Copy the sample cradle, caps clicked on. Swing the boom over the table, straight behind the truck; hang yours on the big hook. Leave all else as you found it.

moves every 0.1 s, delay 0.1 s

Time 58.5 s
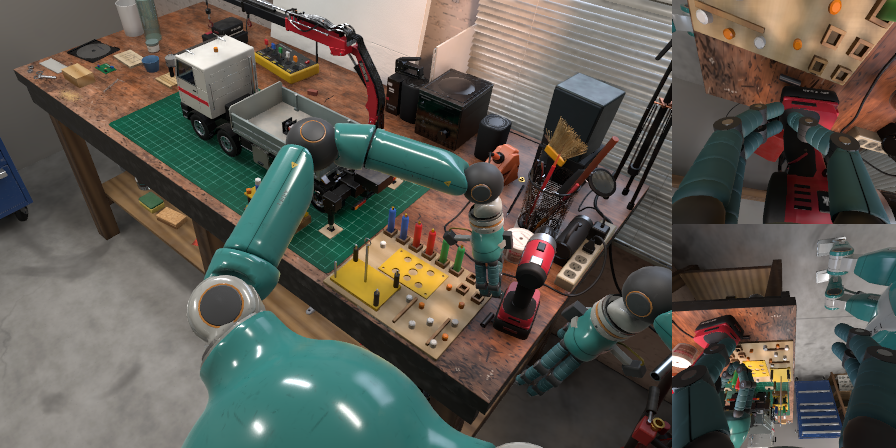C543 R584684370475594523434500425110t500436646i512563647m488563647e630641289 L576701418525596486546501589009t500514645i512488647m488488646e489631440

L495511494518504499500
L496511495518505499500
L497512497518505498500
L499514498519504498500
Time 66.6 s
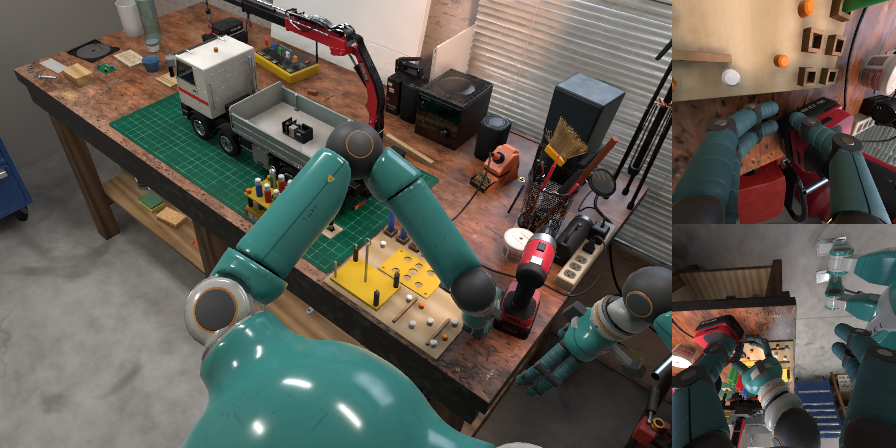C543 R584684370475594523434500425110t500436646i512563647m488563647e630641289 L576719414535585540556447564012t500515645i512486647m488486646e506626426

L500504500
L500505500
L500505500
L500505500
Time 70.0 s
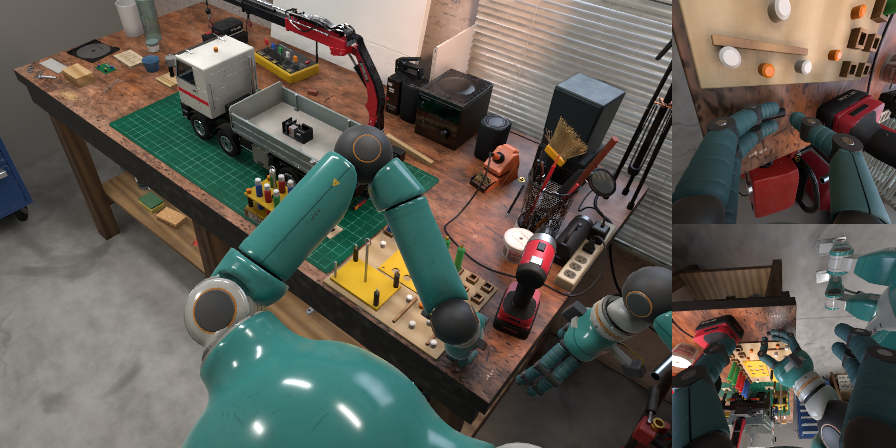C543 R584684370475594523434500425110t500436646i512563647m488563647e630642289 L567721399535585539556447564012t500515645i512487646m488486647e510625422

hold
hold
hold
L499501498
L496501495
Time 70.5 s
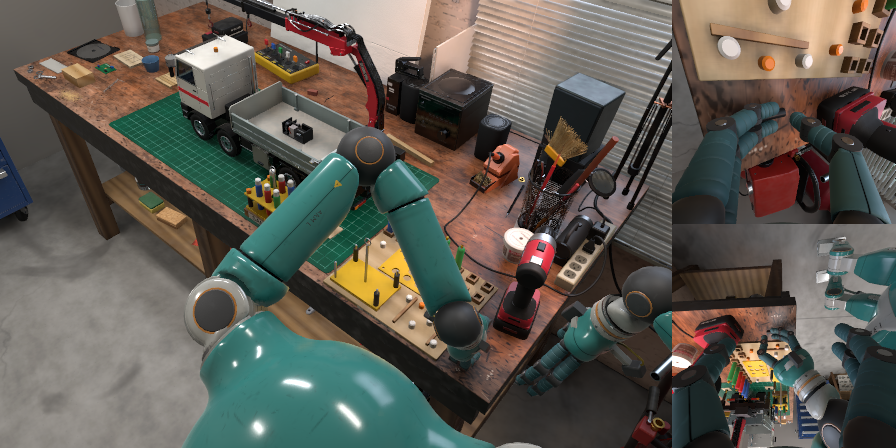C543 R584684370475594523434500425110t500436646i512563647m488563647e630642289 L567721398535585539556447564012t500515645i512487646m488486647e511625422

L494501494
L494501494i500496501e502497496
L495501495
L496501496
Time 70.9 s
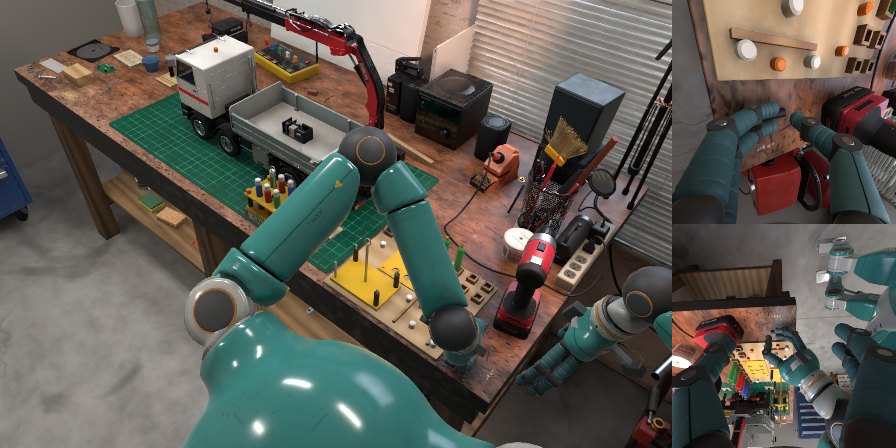C543 R584684370475594523434501425110t500436646i512563647m488563647e630641289 L565721395535585539556447564012t500515645i512486646m488486647e511624420

L498500498
L499499499
L500498500
L500495500t500502500i500495501m500496500
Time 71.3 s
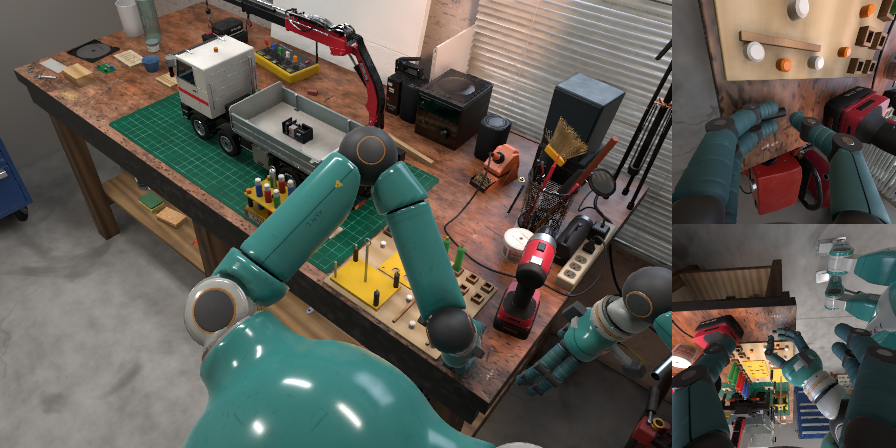C543 R584684370475594523434500425110t500436646i512563647m488563647e630641289 L564720395535585539556448564013t500515645i512484647m488485647e511624420

L500488500m500497500
L500483500500502501500i500500499m500499500
L499487500497513504500i500502499m500501500
L499493501494524507500e473496522
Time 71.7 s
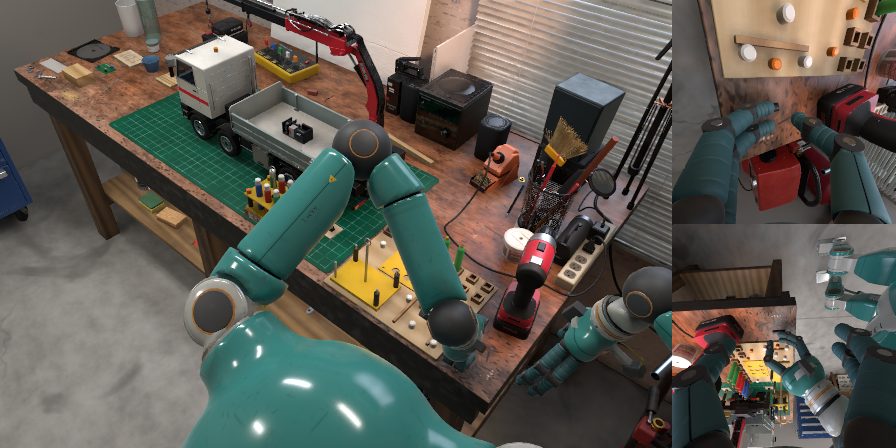C543 R584684370475594523434501425110t500436646i512563647m488563647e630641289 L564715394536587535562450561017t500517645i512482647m488483647e506621422

L499497502493529509500e472499523
L500497502493531510500i500501500
L500497501495531510500
L499498500496532511500
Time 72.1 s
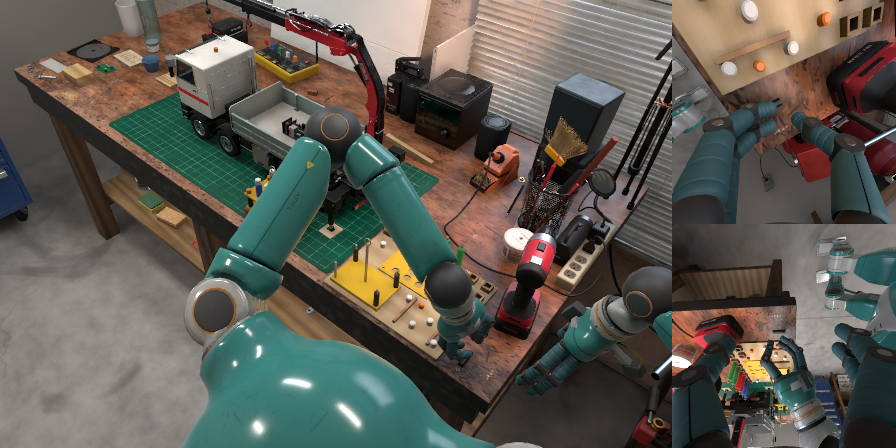C543 R584684370475594523434501425110t500436646i512563647m488563647e630641289 L564713395534593512588464531016t500517645i512484646m488484647e496622432

L499499500497532511500e493509510
L499499500499531511500
L499499500501531511500
L499500500502532511500
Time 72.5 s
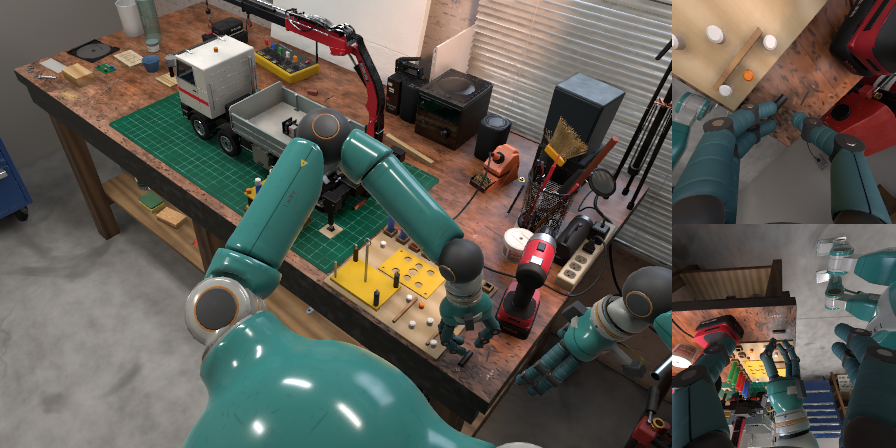C543 R584684370475594523434501425110t500436646i512563647m488563647e630641289 L563713395520598498597480488016t500517645i512484646m488484647e495626435

L499501500503532511500
L499502499504531511500
L499504499504528509500
L500506500504524507500
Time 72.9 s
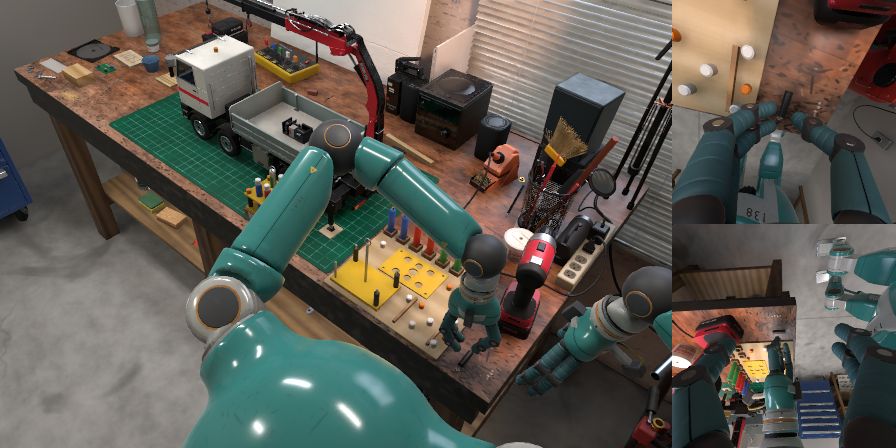C543 R584684370475594523434500425110t500436646i512563647m488563647e630641289 L562714395505600497586494450016t500517645i512484646m488484647e499630435

L500508500503515504500e511504494
L500508500e506501496
L500506500
L500504500
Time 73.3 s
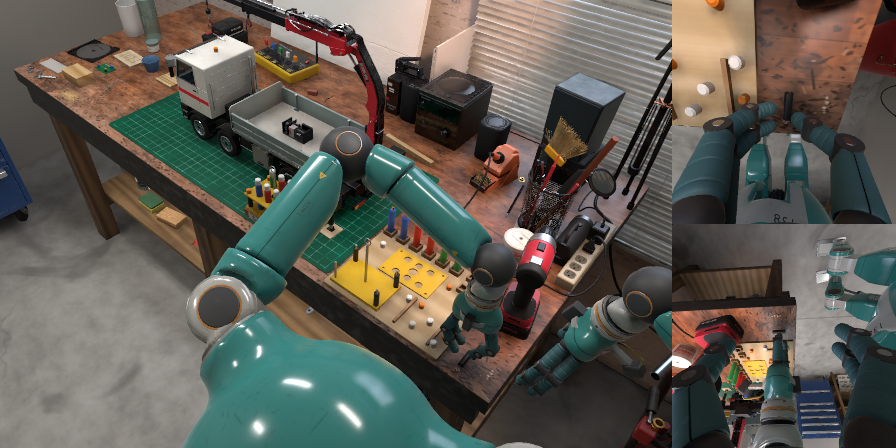C543 R584684370475594523434501425110t500436646i512563647m488563647e630641289 L562717395500600500576500435016t500517645i512484646m488484647e503632433

L500503500
hold
L500501500
hold
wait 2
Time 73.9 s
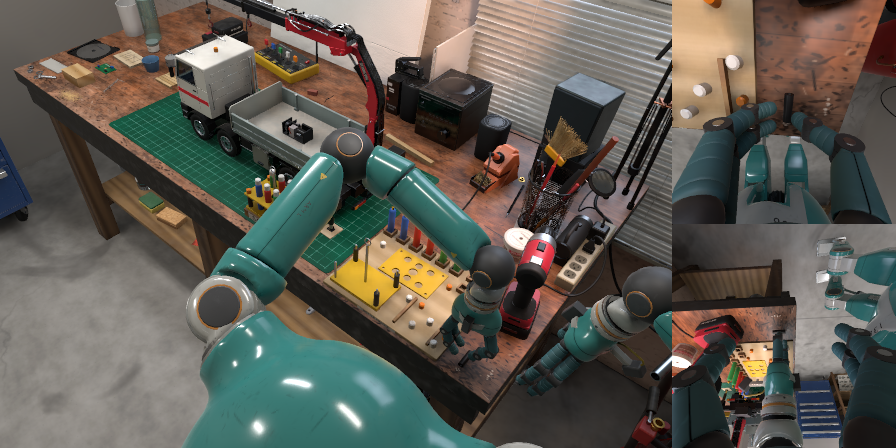C543 R584684370475594523434500425110t500436646i512563647m488563647e630641289 L562718395500600500576500435016t500517645i512484646m488484647e504633433

L501501500
L503502499
L504503499
L503504499
L501505500
